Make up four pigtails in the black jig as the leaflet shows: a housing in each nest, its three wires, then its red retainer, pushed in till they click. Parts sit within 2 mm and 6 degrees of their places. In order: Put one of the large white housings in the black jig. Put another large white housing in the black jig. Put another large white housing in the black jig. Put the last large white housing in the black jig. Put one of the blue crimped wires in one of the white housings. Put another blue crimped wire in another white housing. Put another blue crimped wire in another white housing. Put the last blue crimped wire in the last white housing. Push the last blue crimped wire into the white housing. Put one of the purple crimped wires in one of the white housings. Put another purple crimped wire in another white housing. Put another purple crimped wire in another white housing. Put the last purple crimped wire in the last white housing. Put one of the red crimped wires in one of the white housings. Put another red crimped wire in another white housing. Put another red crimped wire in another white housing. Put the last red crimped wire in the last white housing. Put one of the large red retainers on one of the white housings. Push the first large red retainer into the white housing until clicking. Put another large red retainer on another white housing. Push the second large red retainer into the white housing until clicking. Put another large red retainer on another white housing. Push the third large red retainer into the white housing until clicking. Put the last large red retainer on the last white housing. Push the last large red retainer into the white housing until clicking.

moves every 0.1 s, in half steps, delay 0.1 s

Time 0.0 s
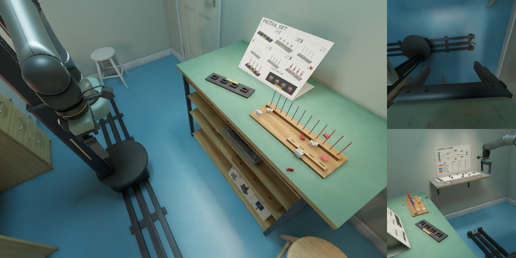C550 R425605329500600500551500414110e374530402

hold
R500504500
R500516500e500516500
R500530500e500534500
R500542500e500542500
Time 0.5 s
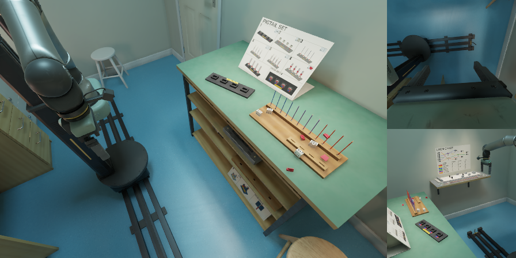C550 R425609329500600500551500414110e374534402

R500550500e502542500
R500552500e502542500
R500544500e500540500
R500536500e498538500
